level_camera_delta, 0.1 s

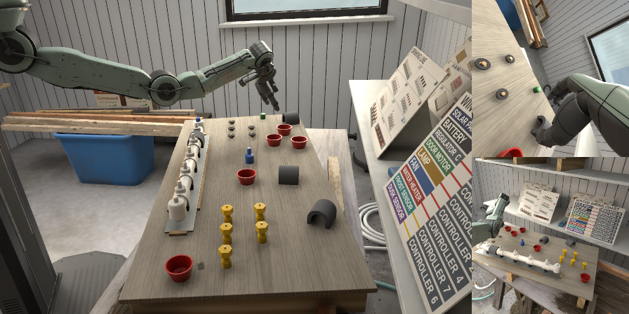R 115 447 1373, 40 91 9, -21 -1 98, 76, tips 19 9 148, 30 104 150, 8 103 150, -14 49 80. Base. Camera 1264, -3 44 90, 100 7 0

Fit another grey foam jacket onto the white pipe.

R499499500500500500501t500500500i500499500m500499500r500500500 B542500500
